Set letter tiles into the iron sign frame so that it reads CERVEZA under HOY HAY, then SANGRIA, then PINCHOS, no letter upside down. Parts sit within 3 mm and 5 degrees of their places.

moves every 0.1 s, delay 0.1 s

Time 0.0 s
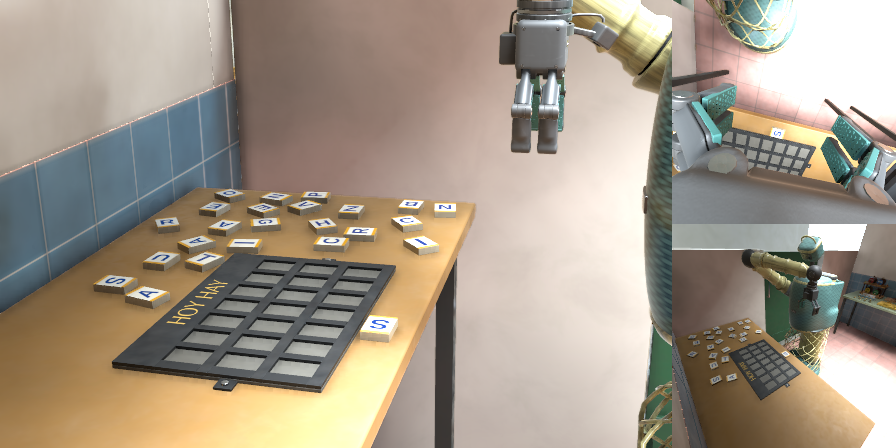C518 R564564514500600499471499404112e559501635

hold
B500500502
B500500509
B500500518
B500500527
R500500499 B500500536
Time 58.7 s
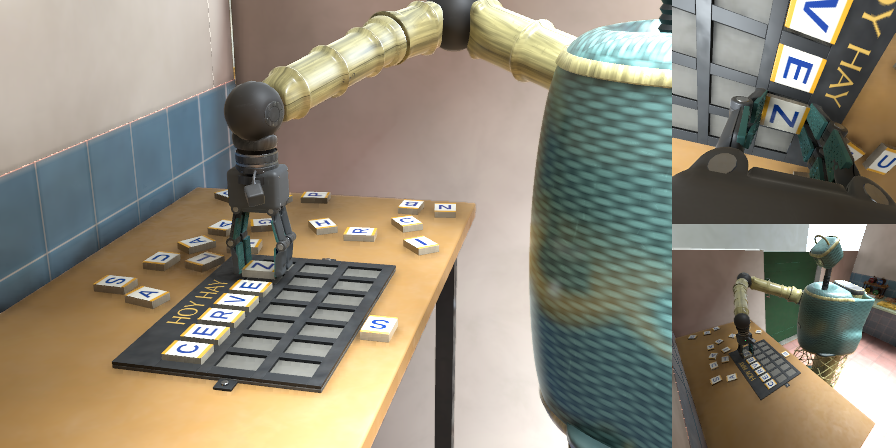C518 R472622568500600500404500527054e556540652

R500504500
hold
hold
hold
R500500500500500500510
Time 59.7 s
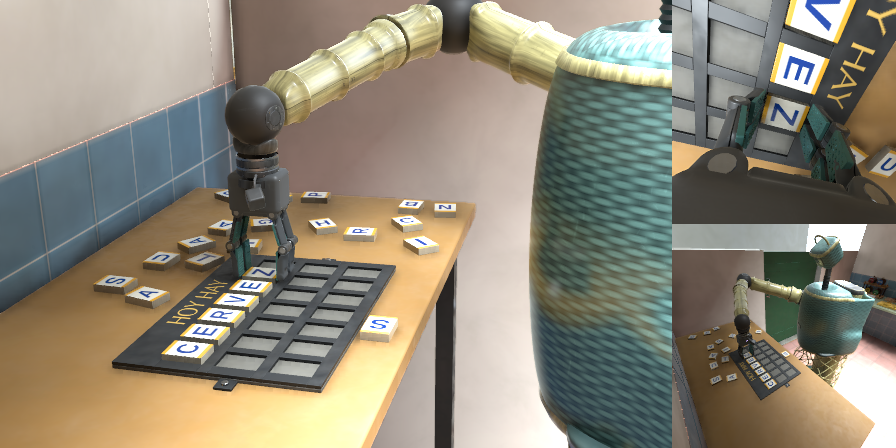C518 R472622569500600500404500528058e556540652

R492480508500504500500
R486482517500508500500
R478486529500512500494
R470492540500516500500
R465497546500519500500
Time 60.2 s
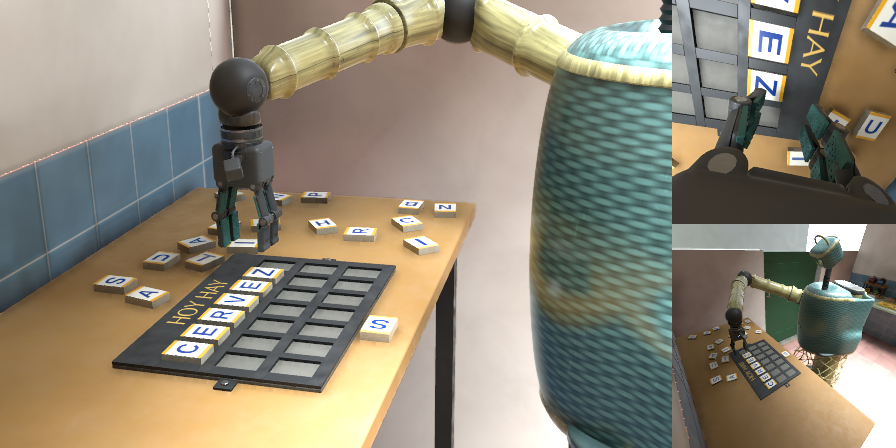C518 R465613578500600500409500541051e558536652

R463500549500521501500e497509501
R463503549500521501500
R466507546501519501500
R472510537501515501500
R479511527501512501500
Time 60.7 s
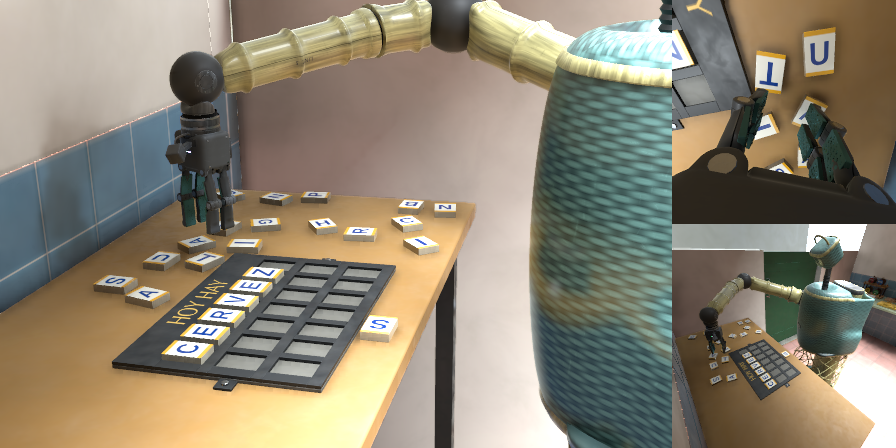C518 R446615604500600500430501571052e555540652

R486510518501508500500
R493508509501504500500
R497505503
hold
hold
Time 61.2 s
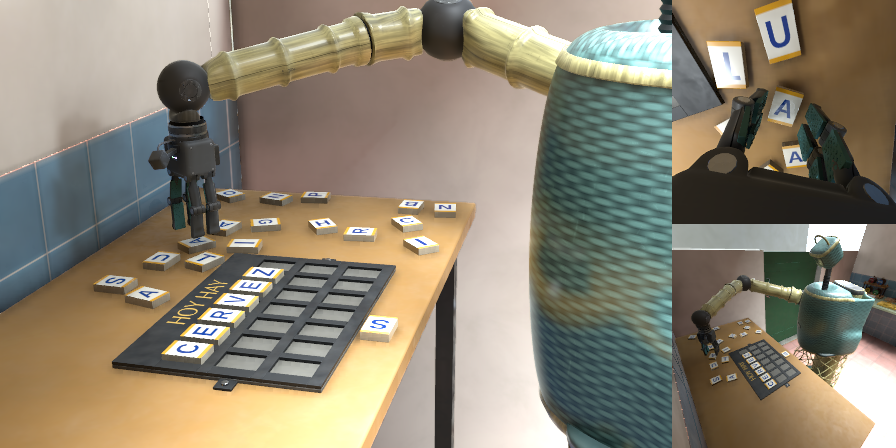C518 R440619611501600500438500578052e553544651

hold
R500504499
R500509500
R500512500
R500512500
R500509499
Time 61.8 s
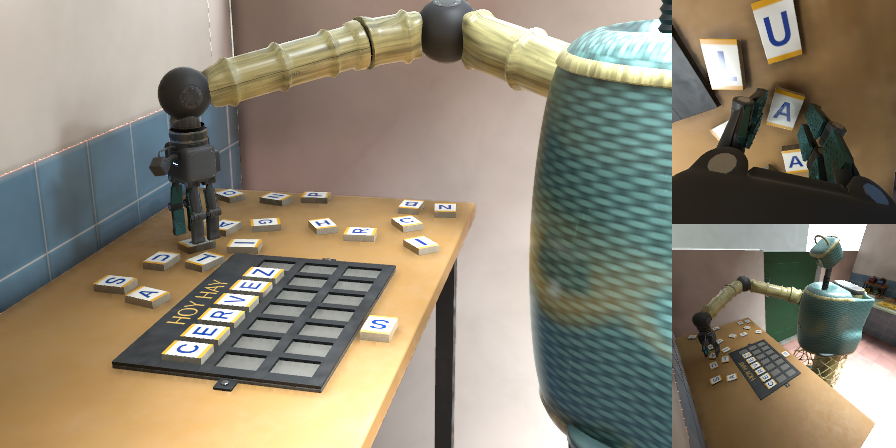C518 R440623611500600500437500578052e552545651

R500506500500500500481
hold
hold
hold
R500499499
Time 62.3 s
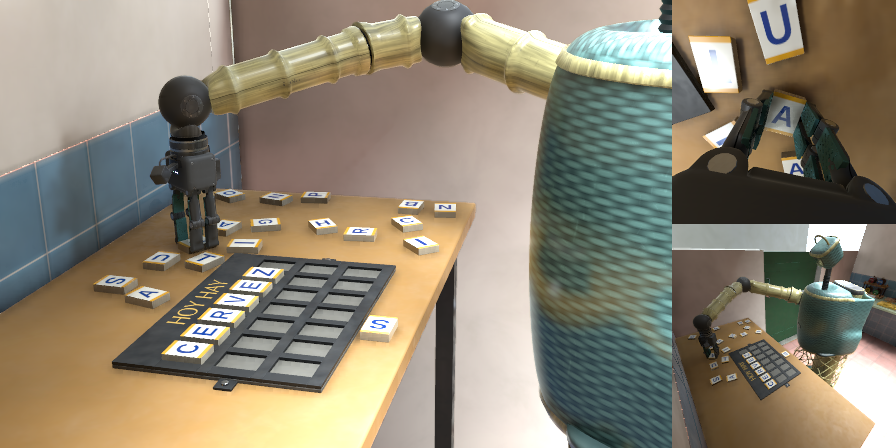C518 R440626611500600500437500578039e552546651

R500495499
R500490499
R502483498500501500500
R504478496500504500500
R511477491500509500500
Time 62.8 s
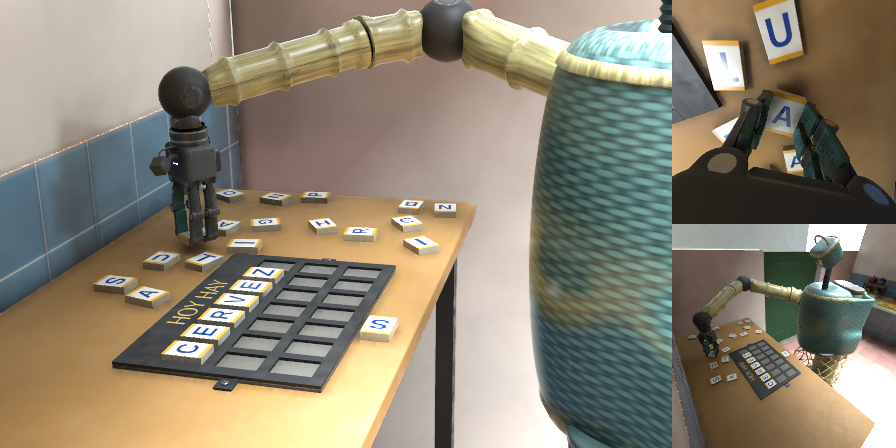C518 R441619610500600500440500580039e553543651

R520482484500515500500
R530489475500522500500
R538495469499528500500
R542499465499532500500e518484507
R543501465499533499500e516485505
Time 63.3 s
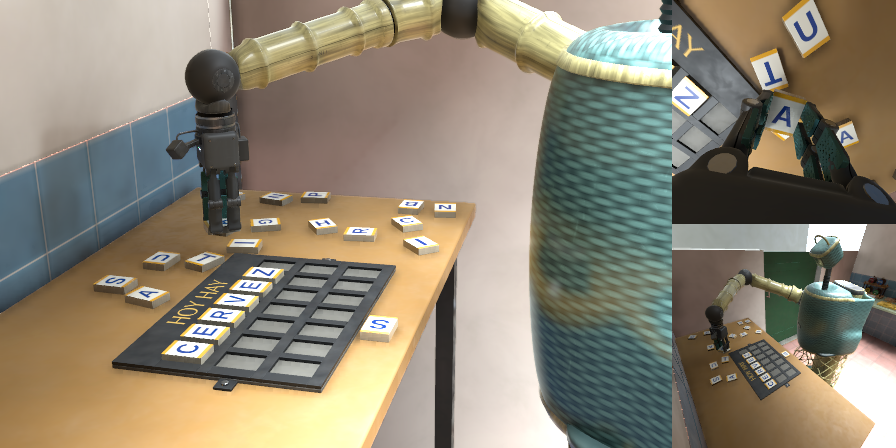C518 R456614598499600500473499596039e560535653

R539505467499530499500e512485502
R536508470500527499500e508488500
R528510477500521499500
R520511484499515500500
R511509491499509500500
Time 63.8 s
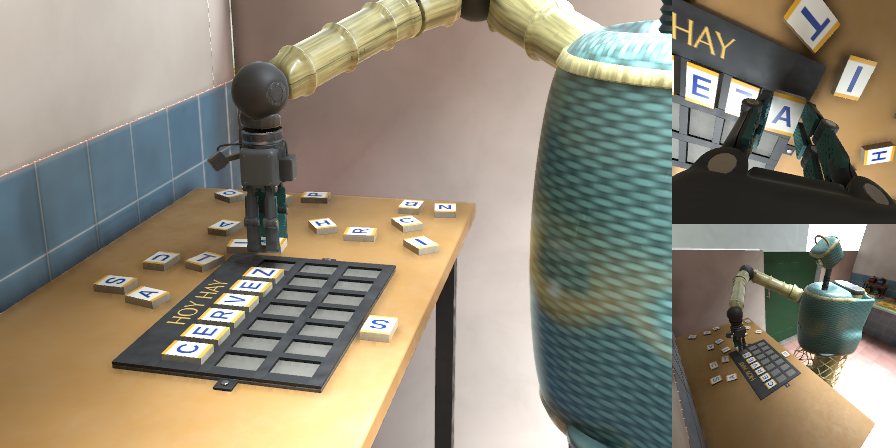C518 R474617583500600500521500598039e566527654

R505506495500504500500
R501502498500502500500
hold
R500500500
hold
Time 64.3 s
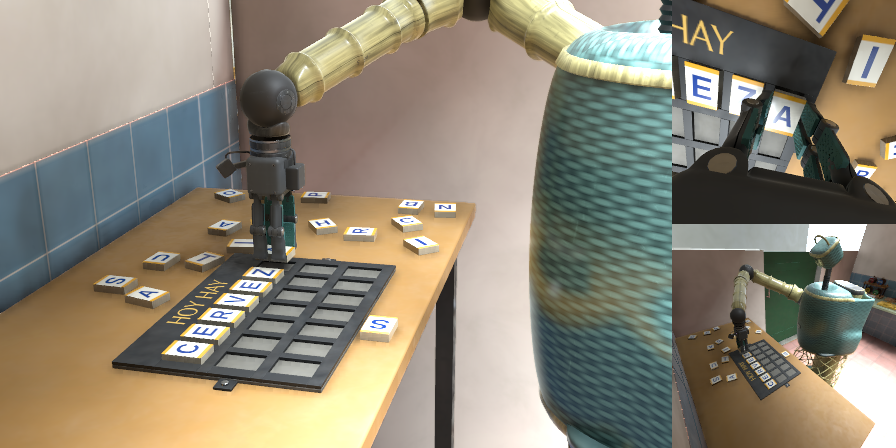C518 R476619581500600500528500596039e566527654

hold
hold
R500502500
R500505500
R499508500
R500508500
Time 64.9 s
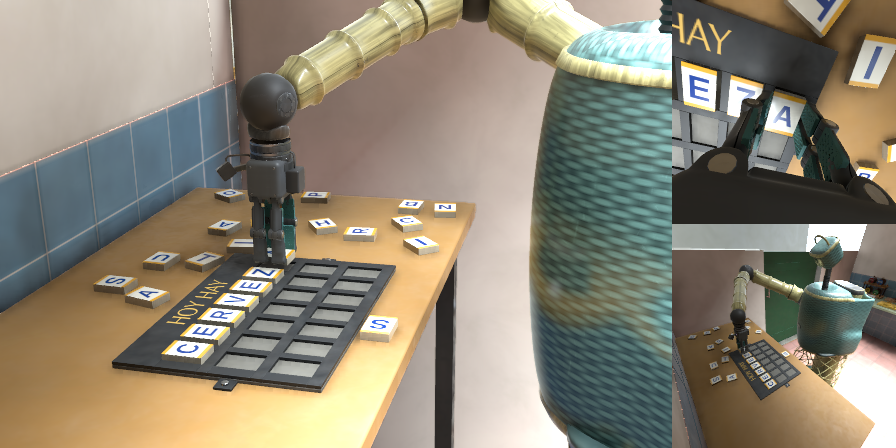C518 R476621581500600500528500596039e566528654

R500507500
R500505500
hold
hold
hold
R500500500500499500510
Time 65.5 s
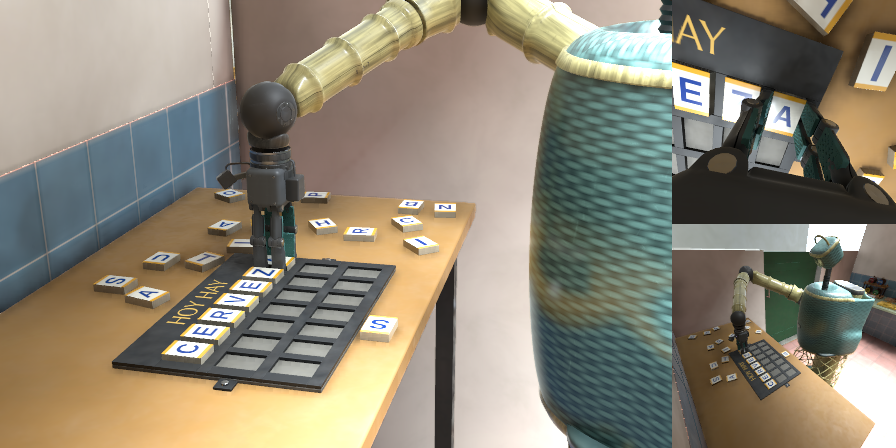C518 R476624581500600500528500596039e565529654

R500500500500499500504
R500499500
R500495499
R500491499
R498486499
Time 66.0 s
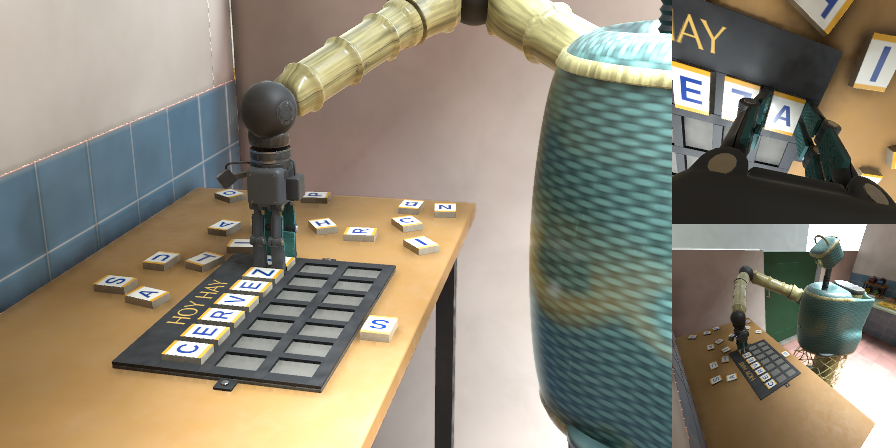C518 R476623581500600500527500596043e565529654

R494482499
R484481496
R473483493500501500509
R461490489
R451496487500501500500
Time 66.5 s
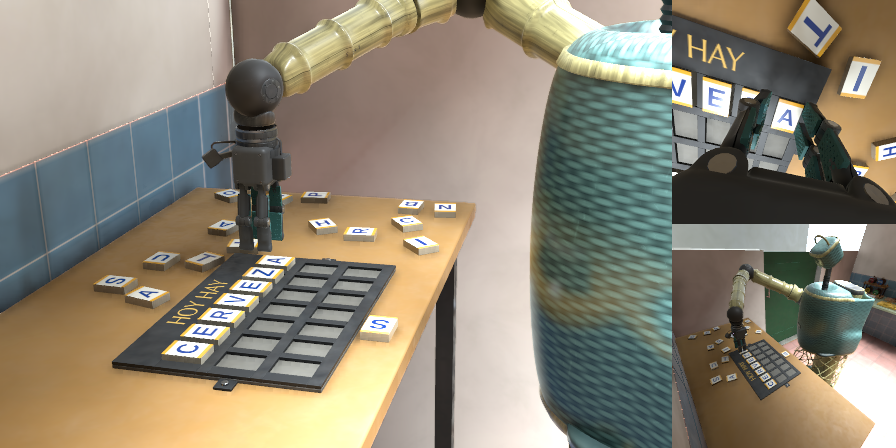C518 R469614580500600500528500596043e562525651

R444500486
R441500485501501500500
R442501485
R442501485500501501500
R446505487
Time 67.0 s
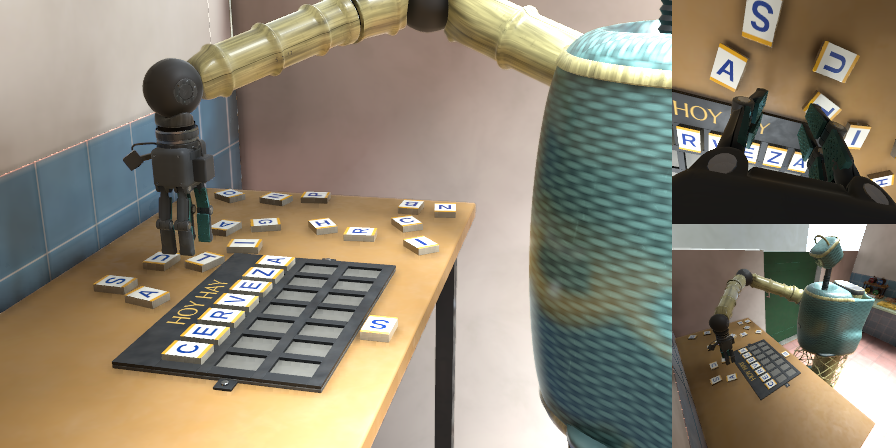C518 R440613572501600500529500596052e540530633

R452508488501501502500
R463510490501501502500
R475511493
R485509497
R493506499
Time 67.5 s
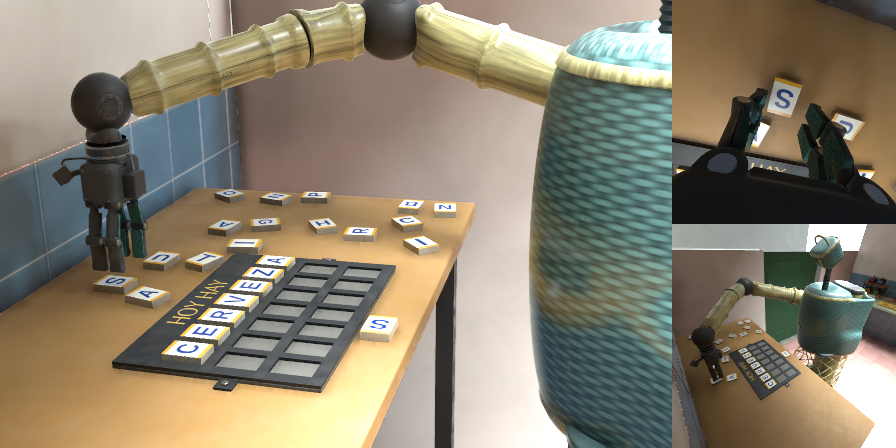C518 R417617566501600500531500595052e525539617

R498503499
hold
R500500501
hold
hold
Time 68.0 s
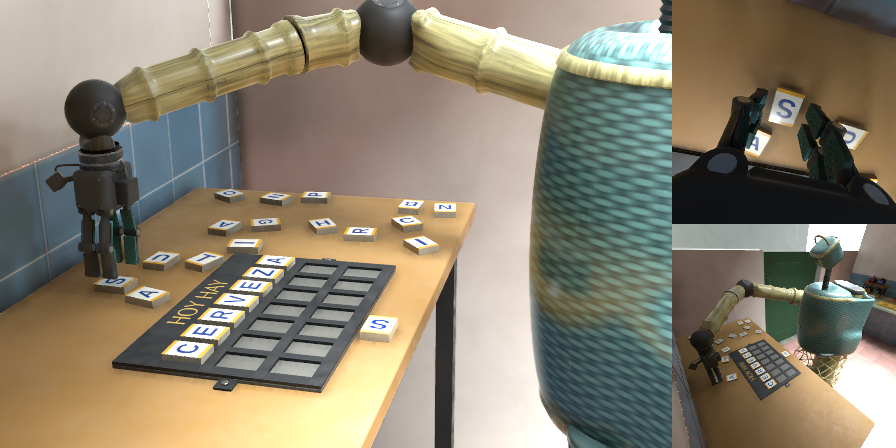C518 R415619566500600500531500595052e524540615

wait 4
R501504501
R501509501
R501512501
R500512500
R500509500
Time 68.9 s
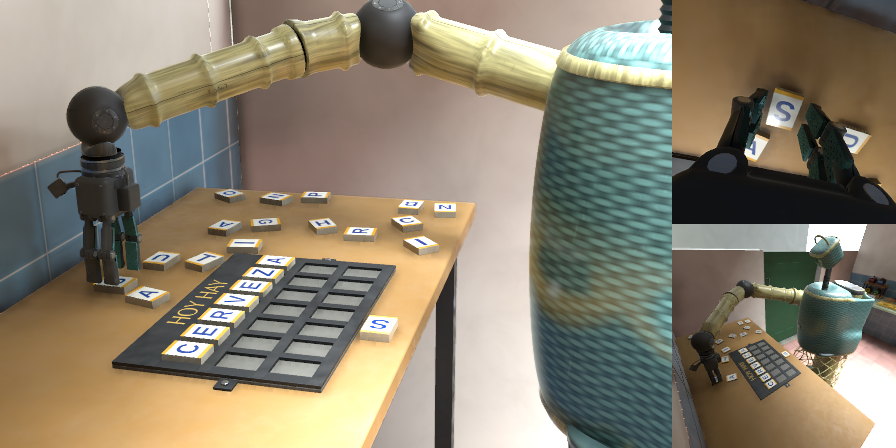C518 R416623566500600500531500595052e523543616

R501506500500500500481
hold
hold
hold
R500499499
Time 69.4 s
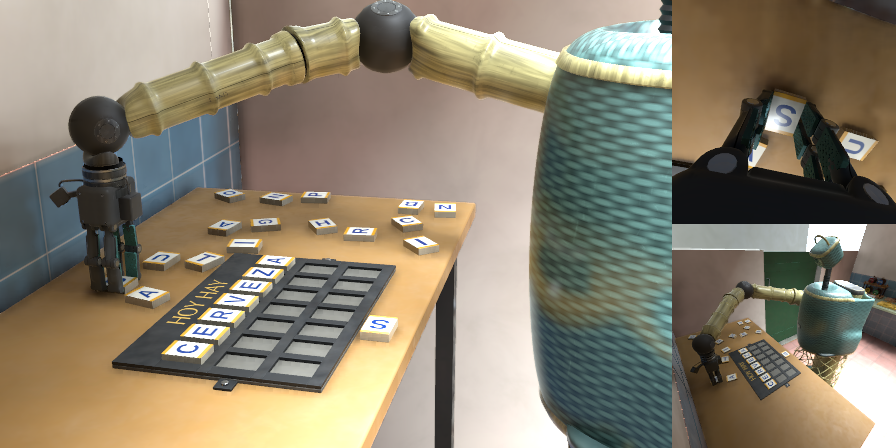C518 R416625566500600500531500595039e523543616

R500495499
R500490499
R501483499500499500500
R502478497500497500500
R506477493500491500500
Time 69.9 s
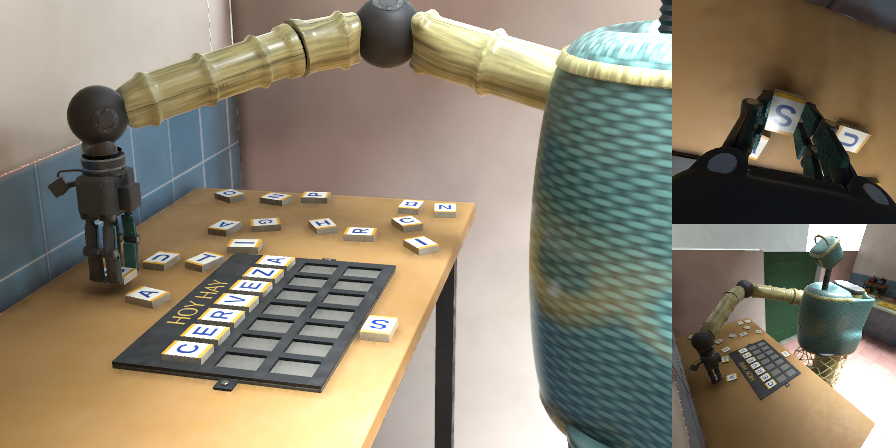C518 R416619566500600500529500596039e524540616

R510481487500484499500
R514488481500476499500
R518495477500470499500
R520499475500466500500
R521500474500465500500
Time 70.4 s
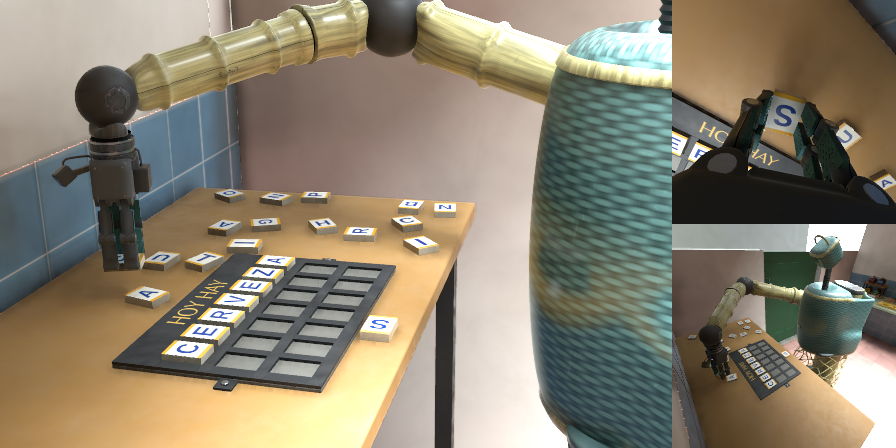C518 R424613555500600500482499598039e526537618

R521500474500465499500
R521500473500465499500
R521500473499464499500
R521500473499464499500
R521500474500465499500
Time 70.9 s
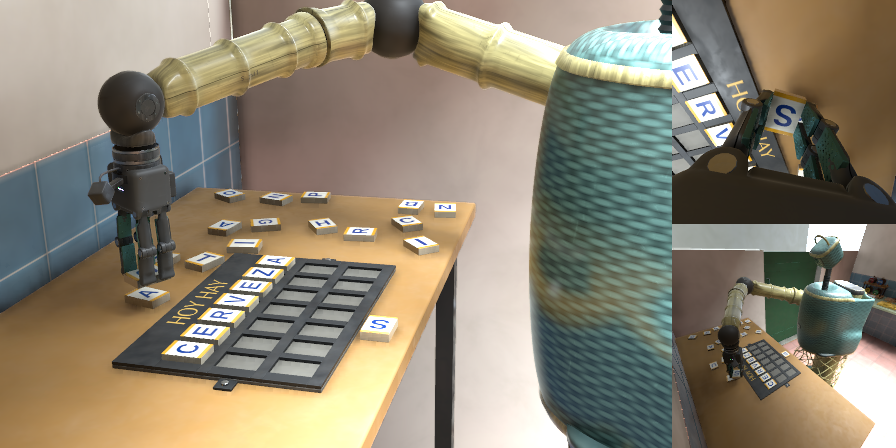C518 R435613542500600500428500570039e526538619

R521500473500465500500
R521500473500465500500
R521500474500465499500
R521500473500464499500
R521500473500464499500e495509496
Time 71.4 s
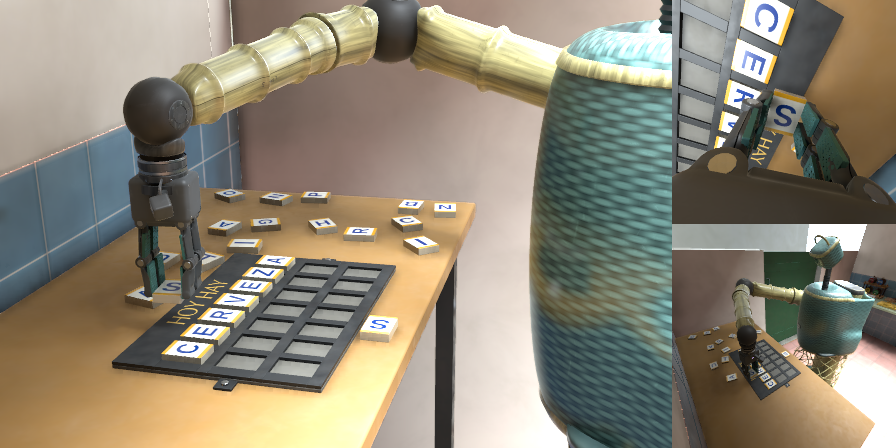C518 R446613528500600500401500510039e525540618

R521500473500465499500
R521500473500465499500
R521501473500465500500
R521500473499465500500
R521500474500464499500
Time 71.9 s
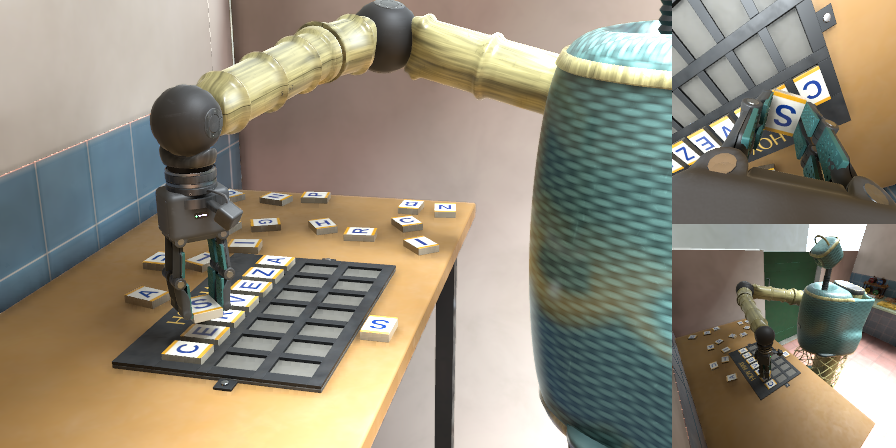C518 R458613513500600500416500446039e522543615

R520502474500465499500
R519505475500468499500
R517508479500472500500
R513510485500478500500
R510510489500484499500
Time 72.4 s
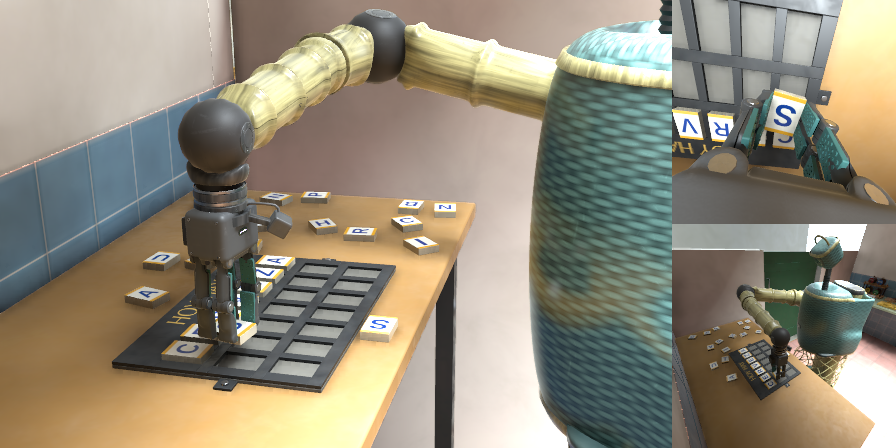C518 R468616500500600500461500408039e519546610

R505508493500491499500
R502506497499496500500
hold
hold
hold
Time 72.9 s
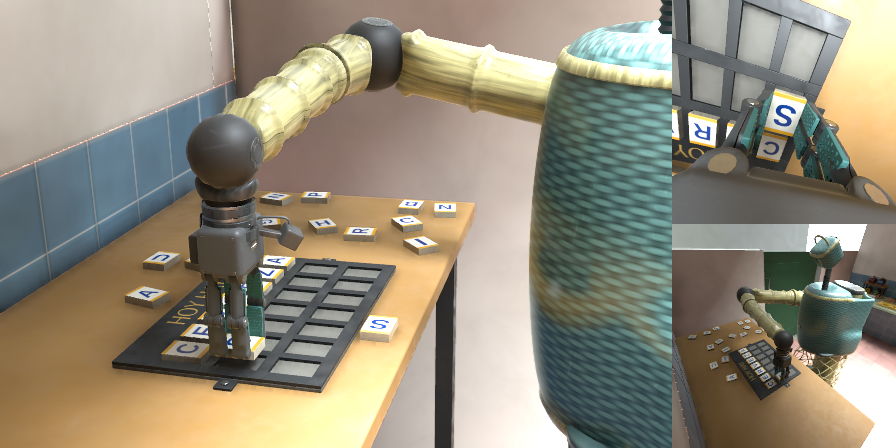C518 R470619498500600500473500404039e518549608

hold
R500503499
R501506499
R501508499
R500508500
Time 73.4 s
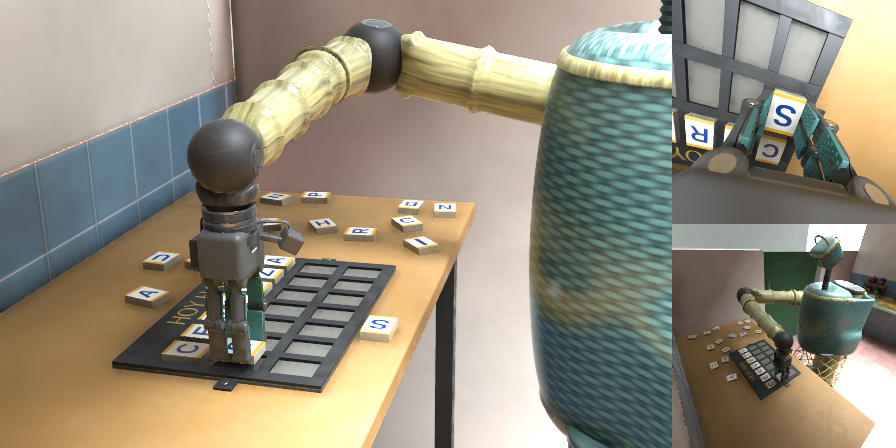C518 R470621498500600500473500404039e517550608

R500506500
R500504500
R501502500
R501501500
hold
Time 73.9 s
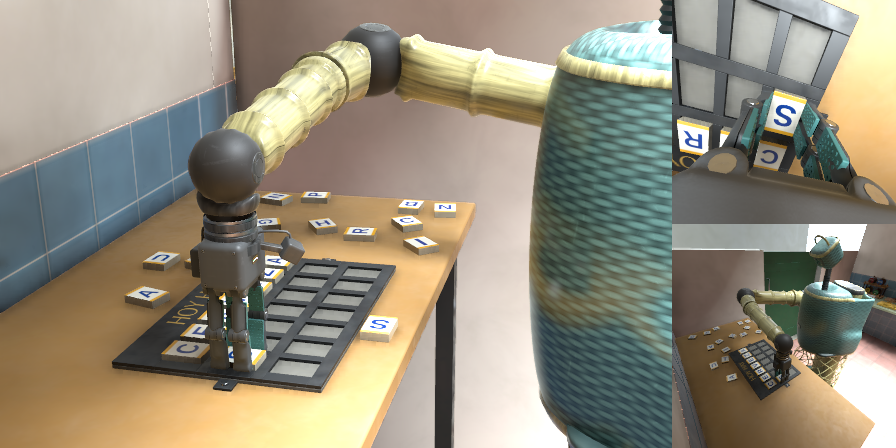C518 R470624498500600499472499404039e517551608

R500500500501500500500
hold
R500501500500500500510
R500501500500500500504
R500500500
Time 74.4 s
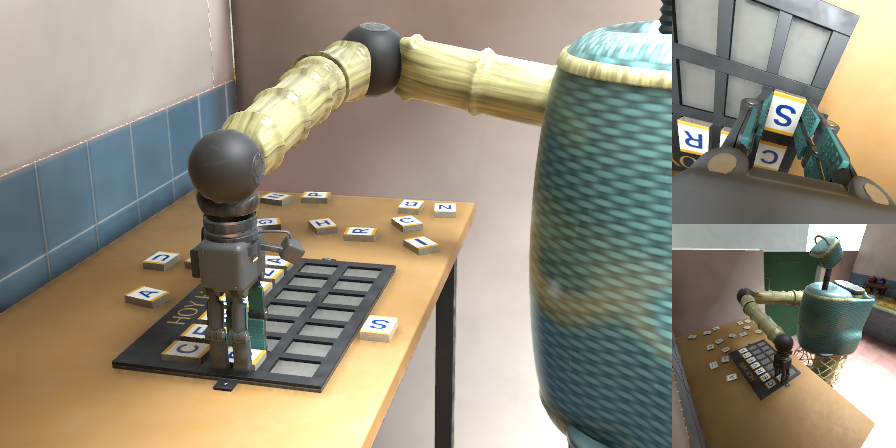C518 R470624498500600500472500404046e517551608

R500495500
R500491500
R499486502
R496482505500501500500
R490481513500502500500
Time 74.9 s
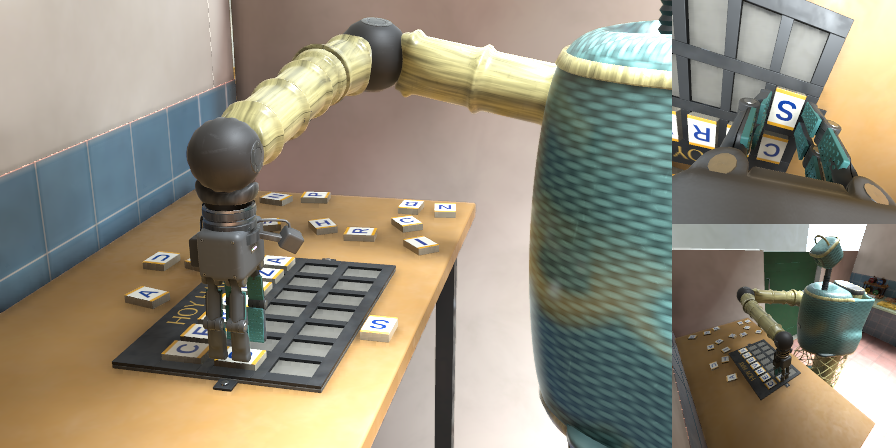C518 R470619498500600500472500404043e517549608

R482484524500503500509
R474490536500505500500e510501519
R468495545500506500500
R464498550500506500500
R462499552500506500500
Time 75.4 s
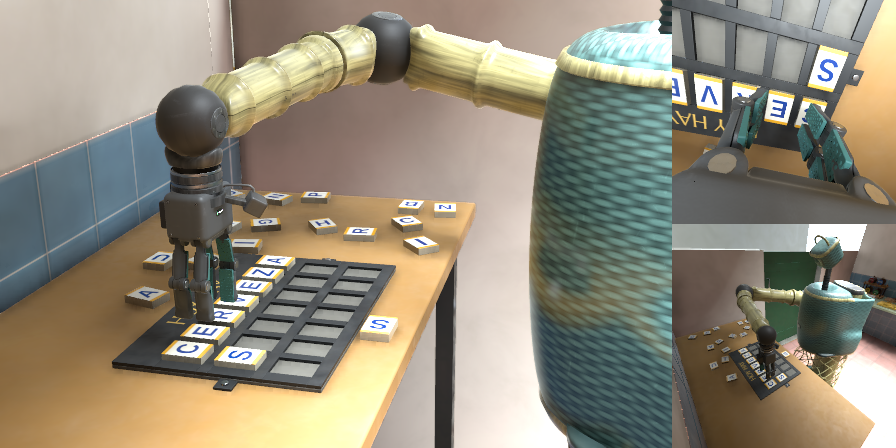C518 R457613516500600500465500407052e522548616

R462501552500507501500
R462502552500507501500
R466504548501506501500
R469507543501505501500
R476510532501504501500
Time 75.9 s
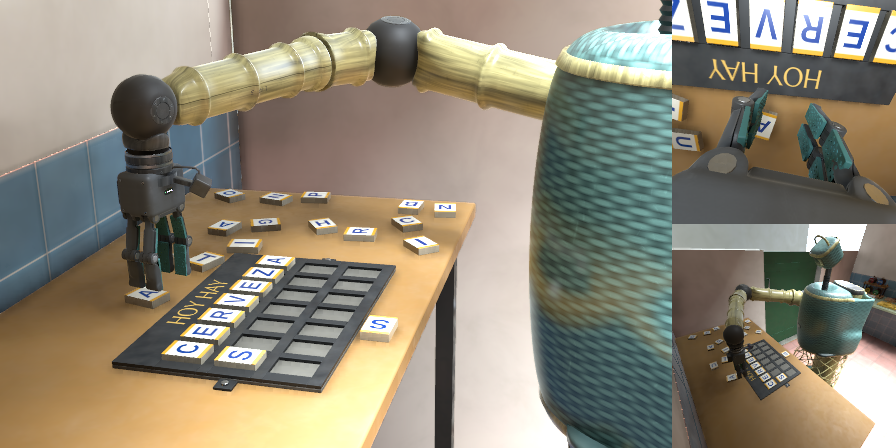C518 R437615544500600500453500411052e526550624

R483511523500503500500
R491508512
R496506505501501501500
hold
hold
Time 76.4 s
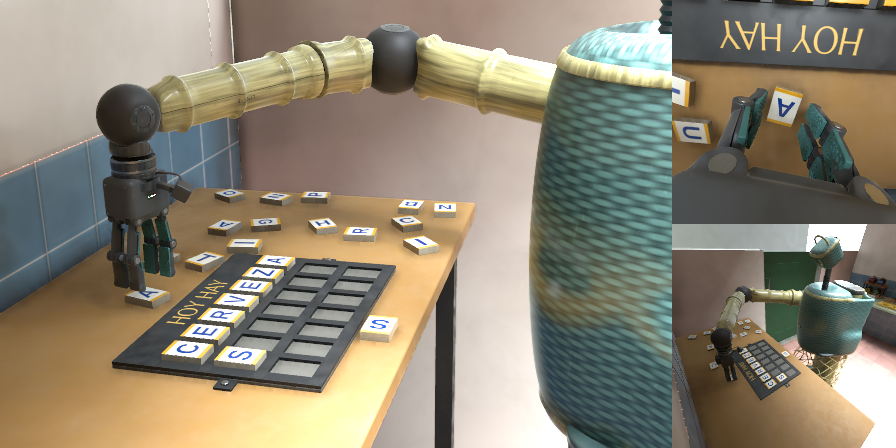C518 R430619553500600500450500413052e527554625

R500500500
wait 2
R500504499
R500508500
R500512500
R500512500e500510502
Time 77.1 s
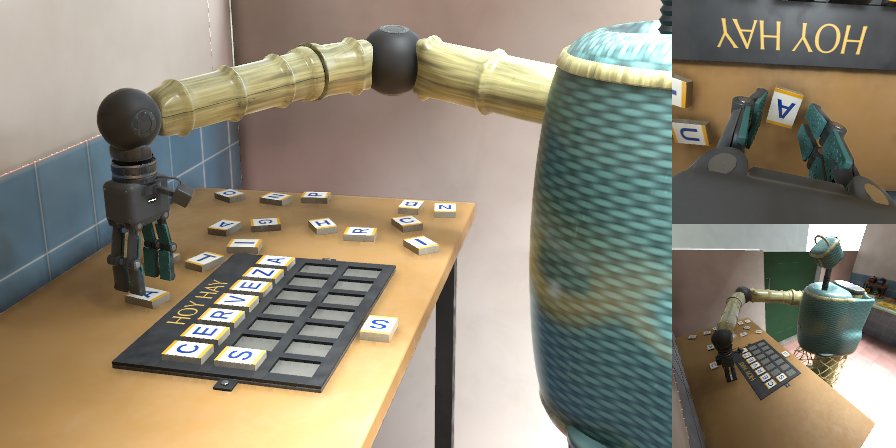C518 R430621553500600500450500413052e526554625

R500509500
R500506500500500500481
hold
hold
hold
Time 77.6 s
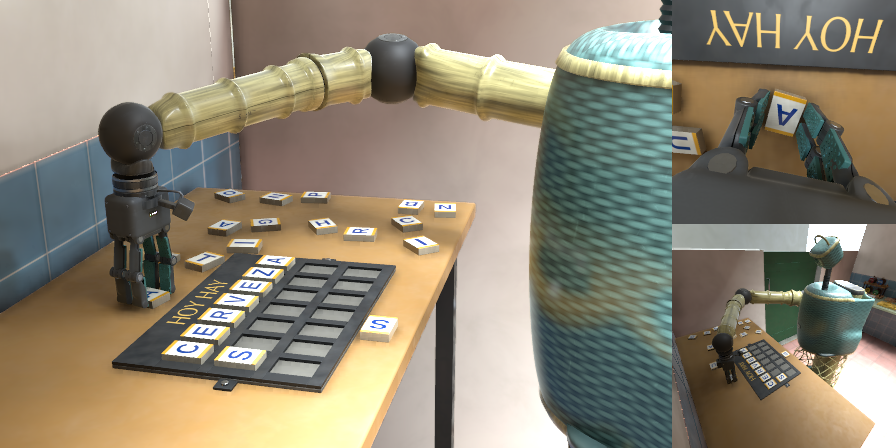C518 R430625553500600500450500413039e526558625

R500499500
R500495500
R500489499
R502483498
R505479496500499500500
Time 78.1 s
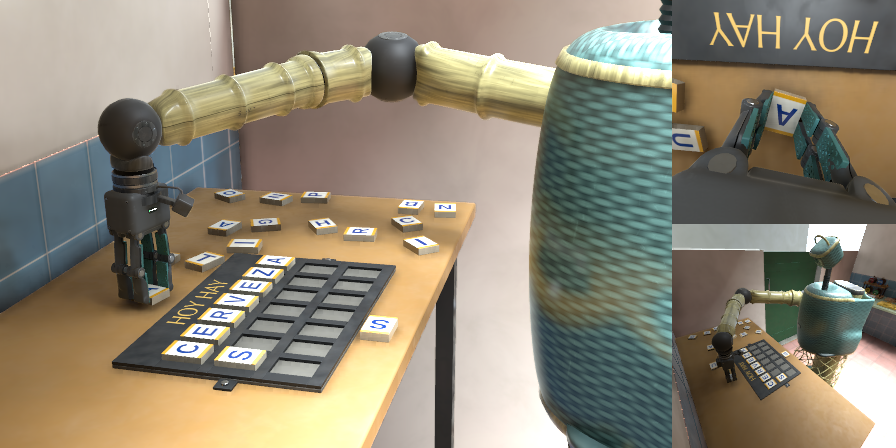C518 R430623553500600500450500413039e526556625

R512478489500498500500
R519481481500497500500
R528488472500495499500
R535495466500494499500
R540499462500494500500
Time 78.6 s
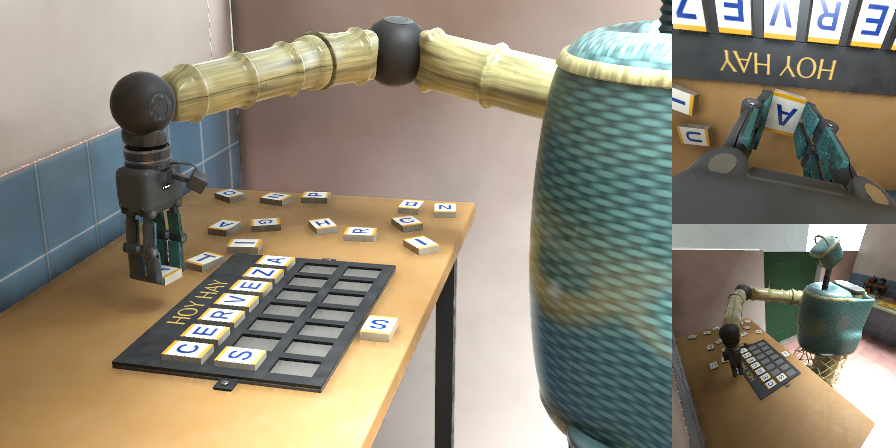C518 R441613543500600500455500411039e528549626

R542500460499494499500
R542501460499493499500e497500496
R541502460500493499500e495501493
R538505462500494499500
R534508466500495499500
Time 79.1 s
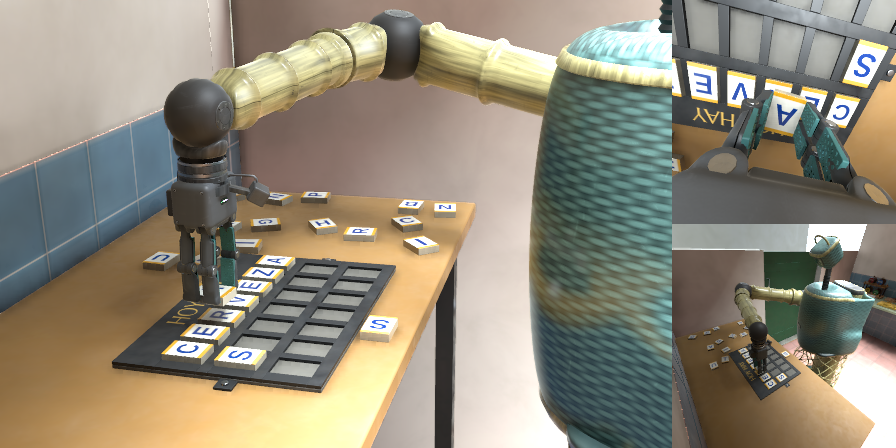C518 R461613524499600500465500406039e527548624

R526510474500496499500
R519511482499497500500
R511509490499498500500
R505506496
R502503498
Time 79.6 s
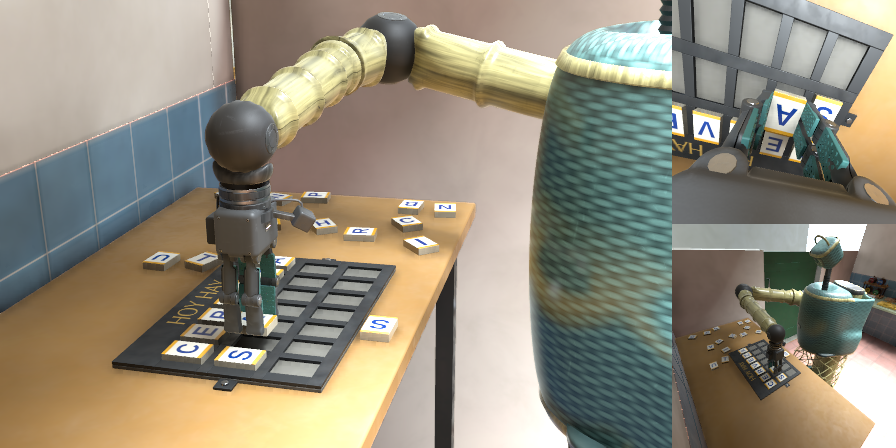C518 R474618511499600500472500404039e524549620

hold
hold
hold
R500503500
R500506500
R500508500500499500500
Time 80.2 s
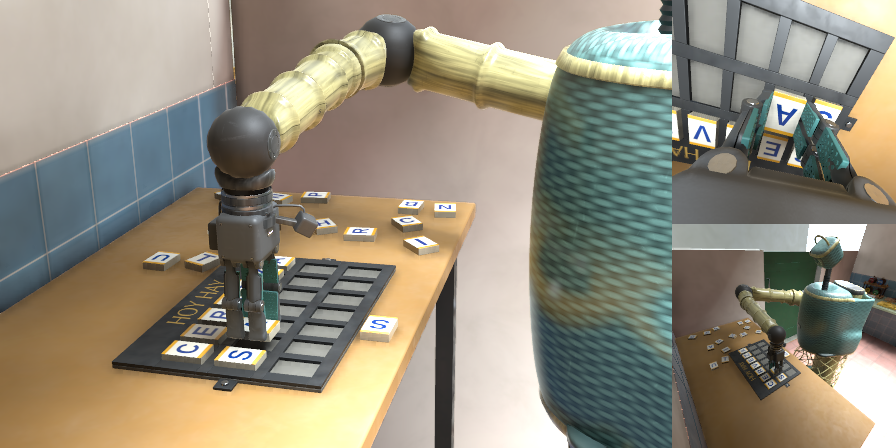C518 R474620511500600500472500404039e524549620

R500508500
R500507500
R500505500
hold
hold
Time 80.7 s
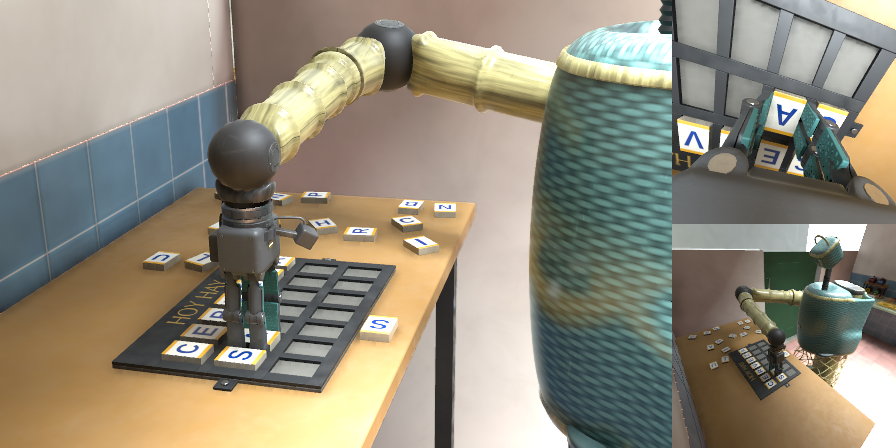C518 R474624511500600500473500404039e524551620

R500500500
hold
R500500500500500500510
R500500500500500500504
hold
R500496499
R500492500
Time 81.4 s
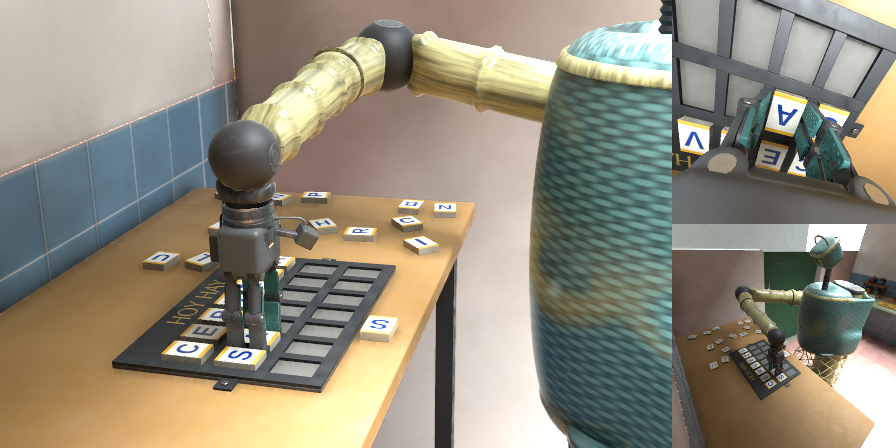C518 R474624511500600500473500404043e524551620

R500486502
R500482506
R500482517500501500500
R500485529500502500509
R499490545500502500500e523500532
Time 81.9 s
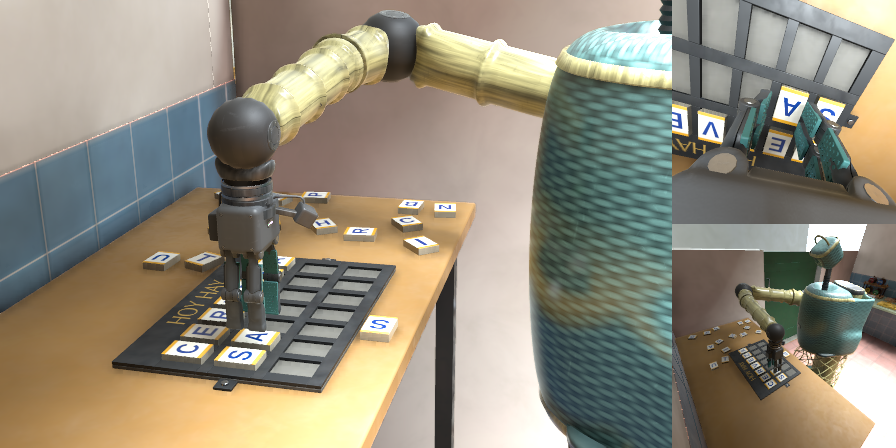C518 R474616514500600500472500404043e526547623

R499495555500502499500
R499499561500502499500
R499500563500502500500
R499500564500503500500
R499499565500503500500e537505534
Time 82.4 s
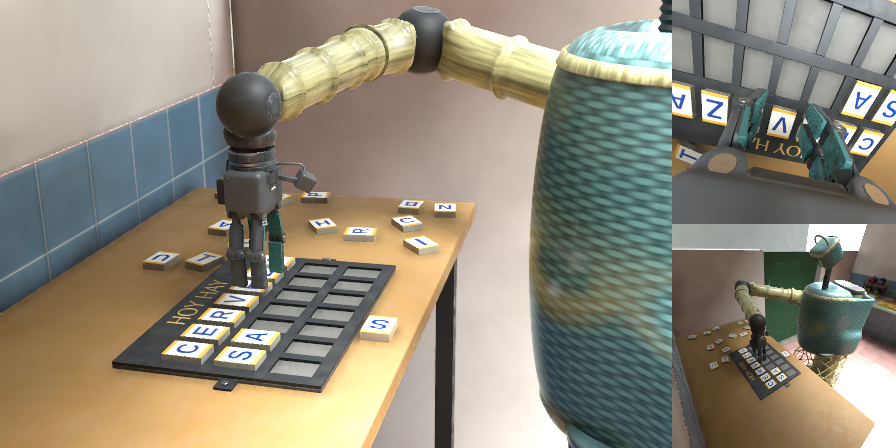C518 R473614544500600500469500405052e542548643

R499499564501503500500e536506531
R499499564501503500500
R499499563
R499500563500502500500
R498500564501503500500
